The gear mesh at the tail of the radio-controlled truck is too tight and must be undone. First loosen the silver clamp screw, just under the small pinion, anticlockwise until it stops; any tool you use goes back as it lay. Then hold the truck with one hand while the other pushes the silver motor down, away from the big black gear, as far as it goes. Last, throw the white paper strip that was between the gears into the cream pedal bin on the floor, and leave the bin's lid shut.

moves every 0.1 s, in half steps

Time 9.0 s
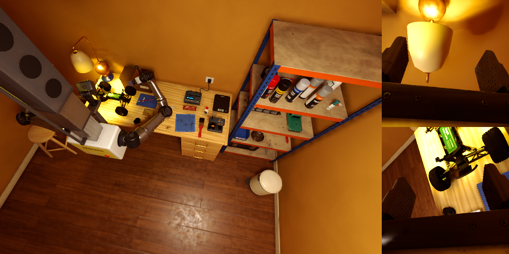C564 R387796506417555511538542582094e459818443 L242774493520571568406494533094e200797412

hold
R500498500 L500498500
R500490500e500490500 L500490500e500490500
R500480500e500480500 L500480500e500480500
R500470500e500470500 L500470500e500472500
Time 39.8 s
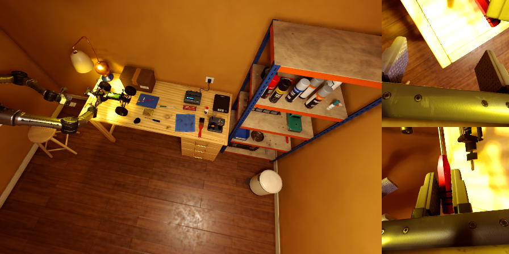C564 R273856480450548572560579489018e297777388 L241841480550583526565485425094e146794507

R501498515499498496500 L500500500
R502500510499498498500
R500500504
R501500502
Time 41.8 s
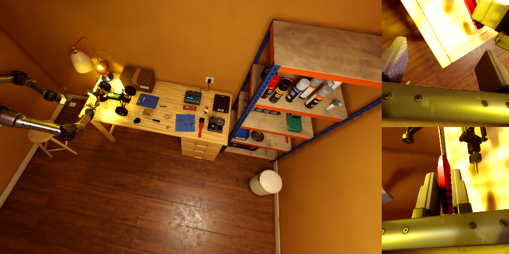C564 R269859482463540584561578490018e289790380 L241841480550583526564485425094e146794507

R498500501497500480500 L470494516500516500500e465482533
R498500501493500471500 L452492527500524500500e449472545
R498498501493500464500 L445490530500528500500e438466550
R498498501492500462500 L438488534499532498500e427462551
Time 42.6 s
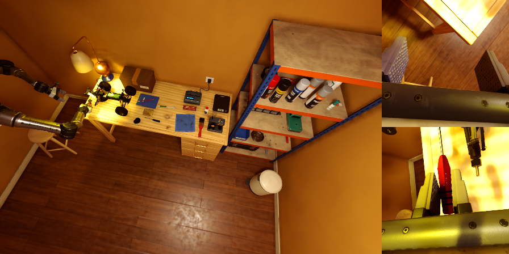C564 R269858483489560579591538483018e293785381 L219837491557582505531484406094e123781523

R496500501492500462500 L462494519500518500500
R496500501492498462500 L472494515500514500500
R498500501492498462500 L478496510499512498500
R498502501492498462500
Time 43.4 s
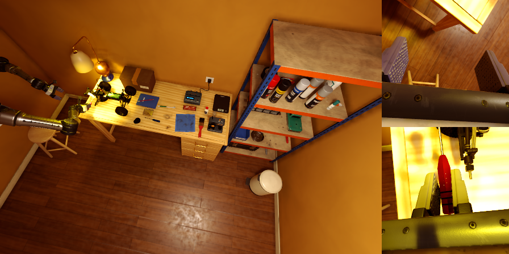C564 R268858483524564573597484482018e292786388 L213836494558581499521484404094e115775527

R496502501489498461500
R496502501490498463500
R496502501492498462500
R496502501493498460500
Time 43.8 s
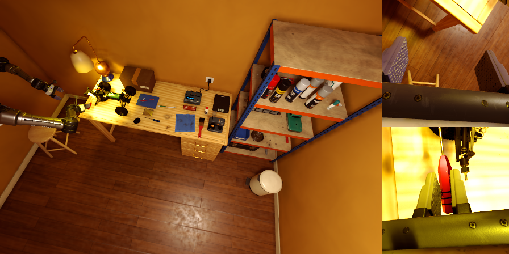C564 R267859483541560569589458484016e289788393 L213836494558581499521484404094e115775527

R496502501493500460500
R498500501493500460500
R498500501493500464500
R496500501496498478500
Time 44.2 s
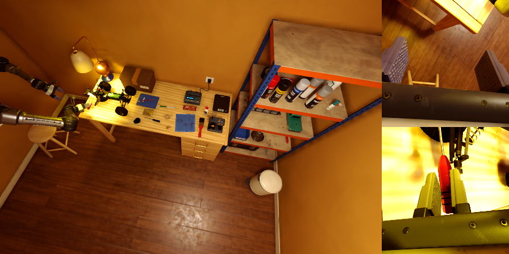C564 R267859483556550566575435486016e285792398 L213836494558582499521484404094e115775527

hold
R498500501499498498500
hold
hold
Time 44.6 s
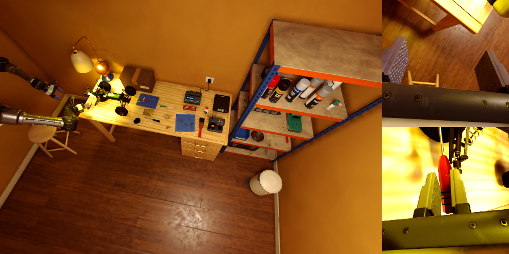C564 R267859483556550566574434486016e285793399 L213836494558581499521484404094e115775527

R497500497 L498496494
R497502493 L498492488
R495502487 L496488484
R497500480 L495486482
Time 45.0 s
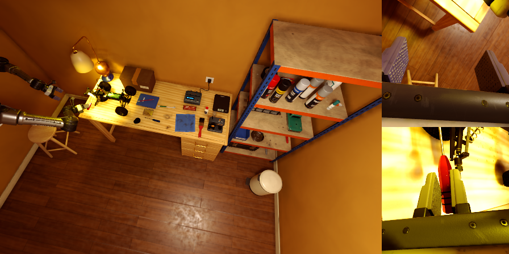C564 R266859481556550566574434487016e285793398 L213834492558582499522484404094e115775527

R494492468502500506500 L497484482e506492504
R494486455503500514500 L497484482e508492503
R503474447504500522500 L498482479e507496502
R522464445505500530500 L497482480e504502499
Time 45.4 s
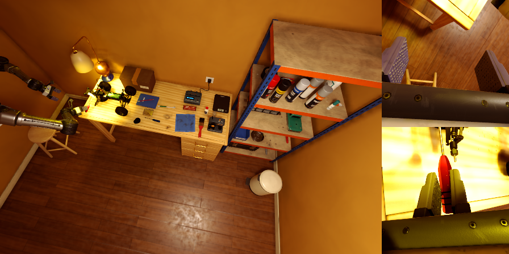C564 R266855472550554568581443486016e289790390 L212830488558582499521484404094e116774527

R538454443507500534500 L497484482
R549448443507500536500 L497486482
R549446443508500538500 L498488484
R550446445508500538500 L499488485
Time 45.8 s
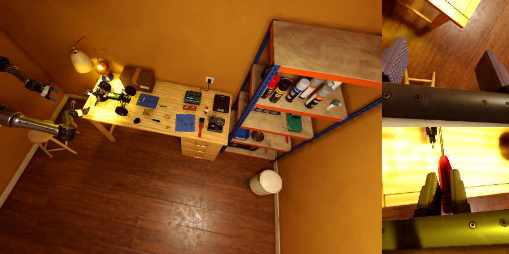C564 R275845460535562570593467483016e298775373 L212828485558581499521484404094e116775527

R548448445507500536500 L497488486
R547450448507500534500 L498490488
R540456453505500530500 L498492490
R536460460506500526500 L498492490
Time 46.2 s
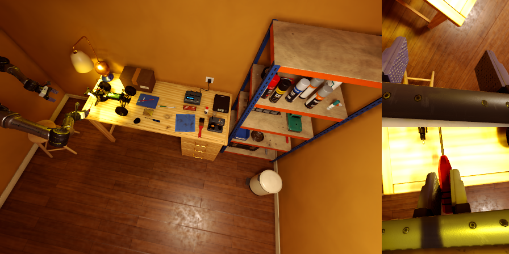C564 R284835450520565573598490482016e301759357 L211826482558581499522484404094e117775527

R528468468504500522500 L499492492
R524474474505498518500 L499494492
R514484486
R506496493501500504500
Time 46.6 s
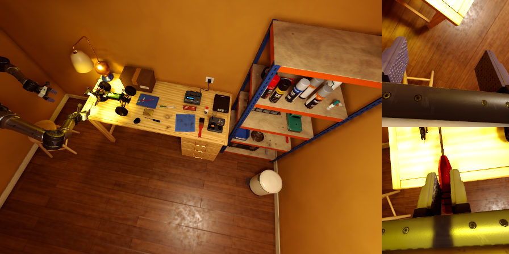C564 R288830445513565575599500483016e301750349 L211824481558581499521484404094e117775527

hold
hold
hold
hold
B501498501
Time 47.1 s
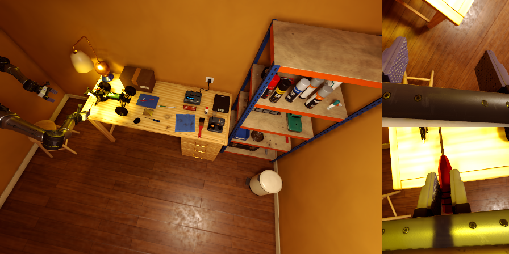C564 R288831445513565575598501483016e301750349 L211825481558582499521484404094e117775527

B502493502
B505486505
B508479508
B510472511
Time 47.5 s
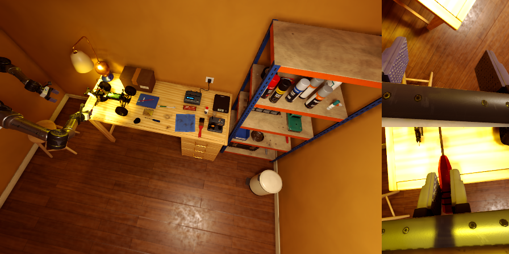C564 R294831446511565575599501484016e307750350 L216824481558581500523484404094e121775525

B512465514
B515458516
B517452518
B517446520
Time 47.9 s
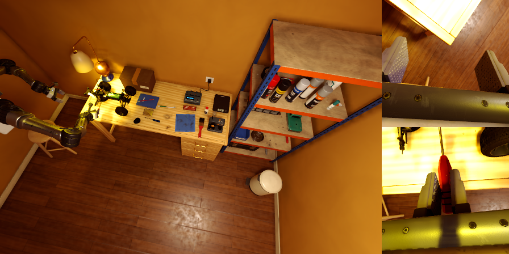C564 R310831449508565576599501489016e326750353 L231824480558581503528484405094e132775520

B518441522
B519437524
B518433525
B517429526
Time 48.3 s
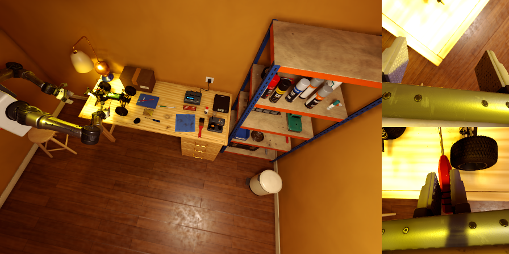C564 R333831452503565576600501496016e355750358 L252824477558582507534484407094e151775511

B517427526
B517426527
B515426527
B513426527
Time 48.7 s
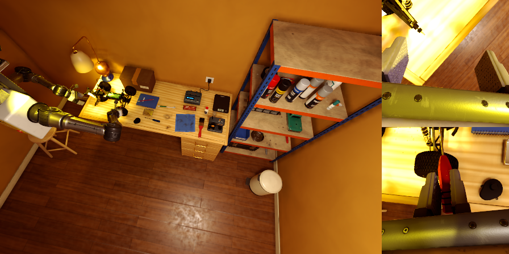C564 R359831455497565576600501504016e388750363 L277824474557581512541484410094e173775501

B511427526
B510429526
B508432525
B506436523
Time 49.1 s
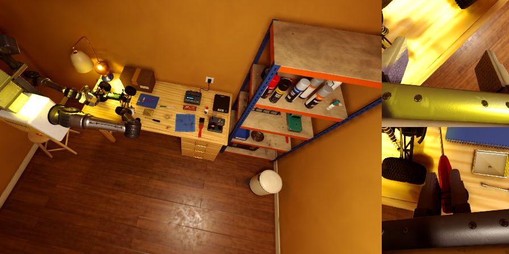C564 R383831458491565575599501511016e419750369 L299824471556581516548484413094e194775490

B505441521
B504446520
B502452518
B501458515
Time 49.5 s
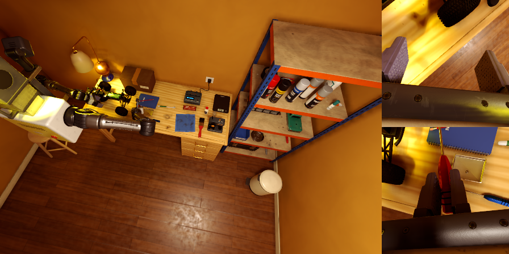C564 R400831460487565575599501516016e442750373 L315825468555581519552484416094e210775481

B501465512
B501473510
B500481507
B500489504
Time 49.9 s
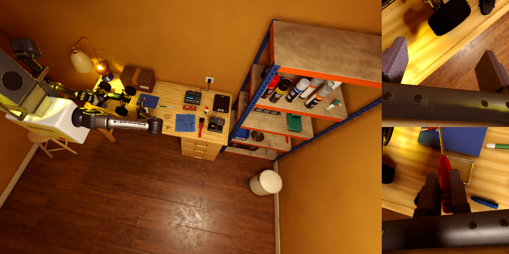C564 R408831461485565574598501519016e453750376 L323824467554581520554484418094e219775477

hold
hold
hold
hold
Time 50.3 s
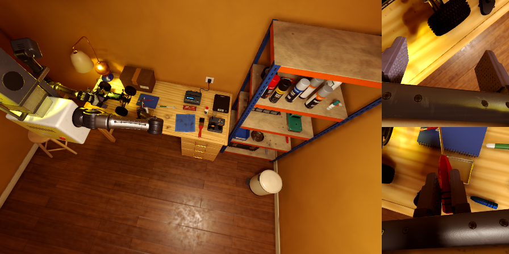C564 R408831461485565574598501519016e454750376 L323825467554582520554484418094e220775476

hold
R503512497499492498500 L481504505499500503500
R506526493497484497500 L460508509498500507500
R509540490496476495500 L440510512499500509500
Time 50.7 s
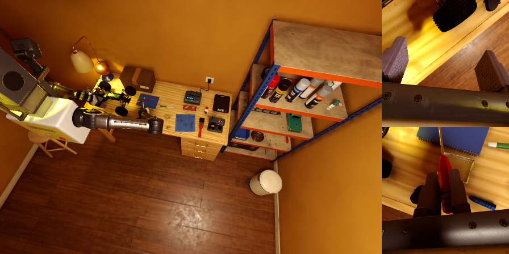C564 R409834460481566572597500526016e454751376 L318826468552583520555485418094e216774476

R513546489495470493500 L432512513500500511500
R516550485495466493500 L419516518499500513500e439468487
R515550484495466493500 L413516518499500513500e437462486
R516552481497464493500 L409516520499500513500
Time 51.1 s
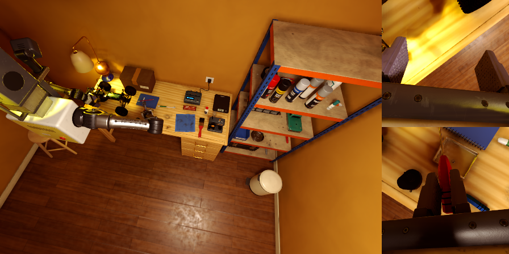C564 R412844457468570564588496548016e454753377 L302828471545587519556490418094e204768473

R519550476498462494500 L410518517497502514500
R520546473499462496500 L411518519498500516500
R522542472501464497500 L412516521499500515500
R522538472504464499500 L411516519499500513500e447462473
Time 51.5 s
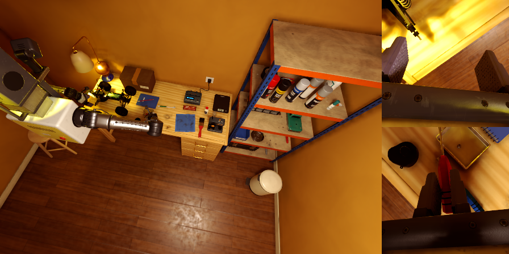C564 R416854452454570554571494570016e453758376 L283832475536592518556494418094e192762468

R523536470504464499500 L408516518497500514500
R525530469504464500500 L409516520498500516500
R526526467507464502500 L411516519499500515500
R525524465508466503500 L417516517499500513500
